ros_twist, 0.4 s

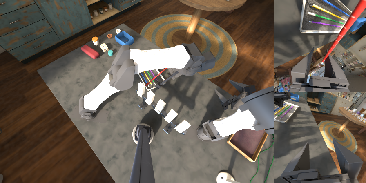R 280 -360 122, 84 42 -35, 55 -69 48, 75. L 338 -78 115, 68 14 -72, 51 61 60, 38. Camera -96 11 627, 47 8 -88, 17 -99 0

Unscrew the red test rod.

right_twist: {linear: {x: 0.000, y: 0.000, z: 0.000}, angular: {x: 0.00, y: 0.00, z: 0.00}}
right_gripper: {position: 0.075}
left_twist: {linear: {x: -0.001, y: 0.007, z: 0.041}, angular: {x: -1.41, y: 0.95, z: 0.05}}
left_gripper: {position: 0.038}
